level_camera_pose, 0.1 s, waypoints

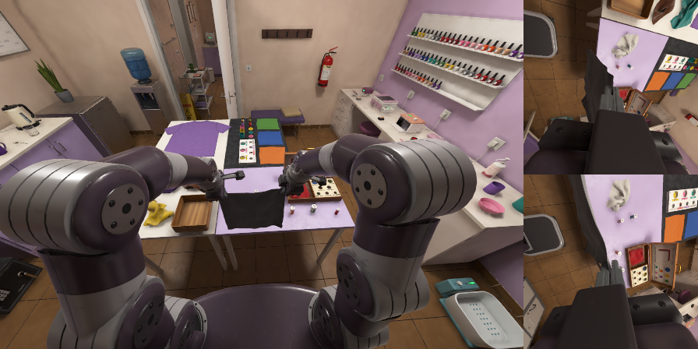R 89 518 432, -16 92 35, -6 -36 93, 6. L -147 520 412, 4 93 37, -7 -37 93, 2. Base. Camera 1836, 0 71 71, 100 0 0
R522630358484592535494464593006 L463630353504593537493463593002 B500500500

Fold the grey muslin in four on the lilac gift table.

R522638358484592535494464593000 L463638353504593537493463593000 B499500500
